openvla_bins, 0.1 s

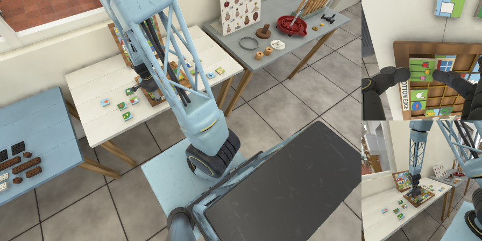R -162 -164 934, 3 32 95, -52 -80 29, 39, tips 0 -33 158, 30 112 167, 0 30 160, -30 117 163. Camera 803, 0 -46 -89

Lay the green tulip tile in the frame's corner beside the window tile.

128 128 128 128 129 128 41 128 128 128 128 128 128 128 128 128 128 128 128
